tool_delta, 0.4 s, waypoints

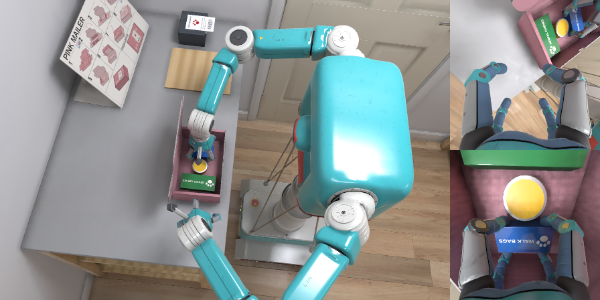R -24 1240 561, 0 100 0, -65 0 76, 66, tips 0 -42 122, 41 0 123, 0 38 122, -37 0 122. L -22 1126 283, 3 92 40, -20 -39 90, 77, tips 0 45 124, 46 0 124, 0 -45 123, -46 0 123. Base. Camera 2115, 4 91 41, 100 -5 0

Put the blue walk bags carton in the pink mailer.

R499501503500500500506t500496500i504500500m500504501r496500501 L500500500500500500501t500500500i500500500m500500500r500500500 B500500500
